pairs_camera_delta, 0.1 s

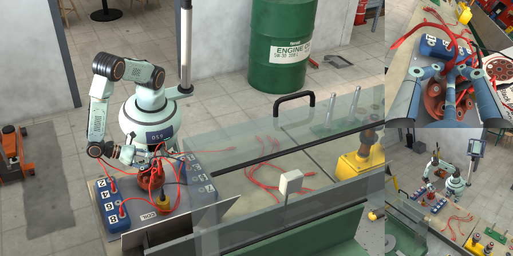R -170 141 1728, 94 24 24, 5 60 -80, 9, tips 0 -18 147, 8 8 144, -3 8 142. Base. Camera 1280, -3 -80 -60

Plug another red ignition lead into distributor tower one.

position x=-2 y=+4 z=+2 rotation rx=+0.5 ry=+0.4 rz=-0.1 grip=-9 thumb thumb_x=+0 thumb_y=+15 thumb_z=-7 index index_x=-11 index_y=-10 index_z=-8 middle middle_x=+4 middle_y=-8 middle_z=-5 | base forward=+0 left=+0 turn_left=+0.0
